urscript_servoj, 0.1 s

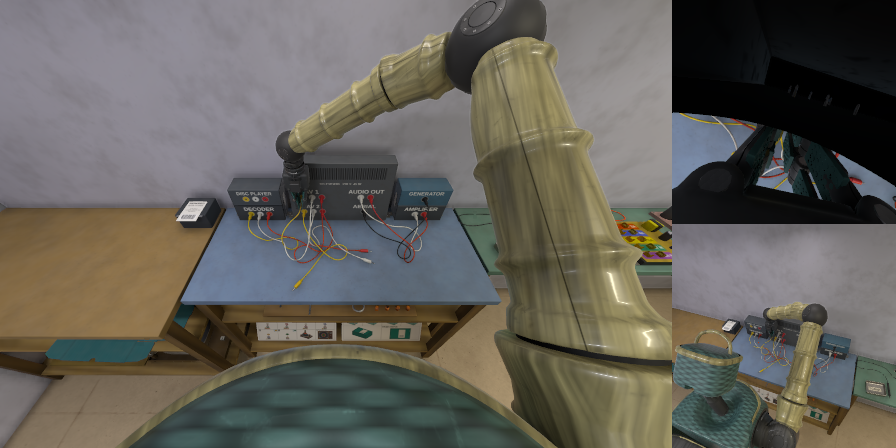R joints 121 3 47 90 -59 -52 67, 769 128 141, 12 0 -99, 0 -100 0, 11. Torso joints 579. Base. Head 0 46. Camera 130 -1 678, 70 0 -72, 0 -100 0
servoj([2.1182, 0.0455, 0.8125, 1.5762, -1.0245, -0.9103, 1.1710])
rq_move(230)
set_torso([0.579])
set_base([0.000, 0.000, 0.0000])
set_head([-0.0029, 0.8009])

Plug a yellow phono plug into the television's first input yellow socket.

servoj([2.1179, 0.0435, 0.8081, 1.5741, -1.0321, -0.9014, 1.1723])
rq_move(255)
set_base([0.000, 0.000, -0.0001])
